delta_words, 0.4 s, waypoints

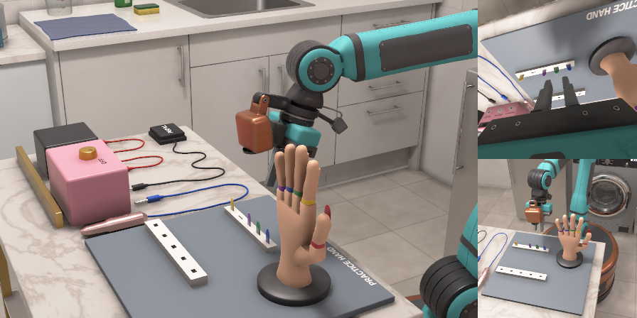R 62 551 1143, -30 94 -15, 45 0 -89, 21. Camera 674, 0 40 92, 100 1 0

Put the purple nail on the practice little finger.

R left 44 down 53 away 23 tipaway 1 tipright 2
